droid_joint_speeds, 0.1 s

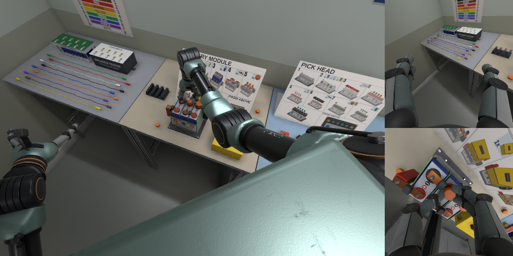R joints 41 -1 57 -1 -98 89, 620 -225 158, -1 0 -100, 2 -100 0, 12, tips 0 -16 144, 12 13 146, -12 14 146. L joints -13 17 136 0 -55 92, 530 282 348, 93 4 -37, -5 -97 -25, 126, tips 0 75 145, 12 -74 147, -12 -74 147. Torso joints 935. Base. Camera 117 -27 800, 47 -20 -86, -39 -92 0

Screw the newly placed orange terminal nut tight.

[0.01, 0.00, -0.01, 0.00, 0.01, 0.00, 1.00, 0.000, -0.013, 0.009, 0.000, 0.013, 0.009, 0.000, 0.009, 0.009, 0.00, 0.00, -0.01, 0.00, 0.00, 0.00, 0.00, 0.000, 0.000, 0.000, 0.000, 0.000, 0.000, 0.000, 0.000, 0.000, 0.000, 0.000, 0.000, 0.00]
